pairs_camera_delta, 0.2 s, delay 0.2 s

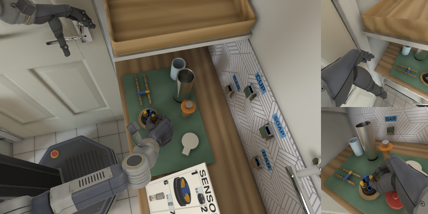R -24 38 771, -31 -36 88, 92 -34 19, 0, tips 15 37 124, 16 58 125, 7 44 69, -10 41 61, -22 40 55. L -241 -203 661, 36 54 76, -49 80 -34, 96, tips 15 12 123, 21 -106 124, 4 -106 125, -13 -107 122, -28 -104 102. Base. Camera 786, 2 -37 -93

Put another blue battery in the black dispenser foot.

R: position x=+0 y=+2 z=+5 rotation rx=+0.0 ry=+0.1 rz=+0.0 thumb thumb_x=+0 thumb_y=+5 thumb_z=-2 index index_x=+1 index_y=-4 index_z=-1 middle middle_x=+0 middle_y=+0 middle_z=+0 ring ring_x=+0 ring_y=+0 ring_z=+1 little little_x=+0 little_y=+0 little_z=+0 | L: position x=+0 y=+0 z=+0 | base forward=+0 left=+0 turn_left=+0.0
